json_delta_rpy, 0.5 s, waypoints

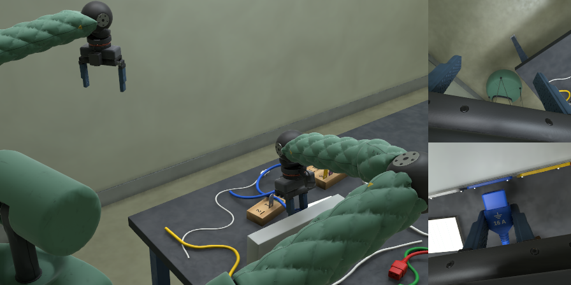R 768 -351 59, -15 -16 -98, -79 61 2, 33. L 865 267 344, 0 0 -100, 0 -100 0, 110. Camera -534 -517 1013, 83 26 -48, 29 -96 -1

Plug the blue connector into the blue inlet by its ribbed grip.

{"right": {"position": {"x": -3.2, "y": -5.5, "z": 0.8}, "rotation": {"roll": -0.1, "pitch": 0.1, "yaw": 0.1}, "grip": 0.21}, "left": {"position": {"x": 0.2, "y": 0.0, "z": -0.2}, "rotation": {"roll": 0.0, "pitch": 0.0, "yaw": -0.1}}}
